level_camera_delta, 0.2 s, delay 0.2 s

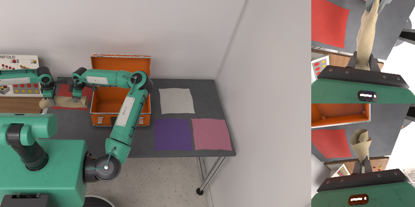R -402 1081 898, -32 95 -2, 13 2 -99, 8. L -523 1088 885, 0 100 -2, 11 -2 -99, 35. Base. Camera 1329, 6 77 64, 100 -8 0

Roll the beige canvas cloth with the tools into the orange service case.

R572496518499501499496 L571493521501500500490 B500500500
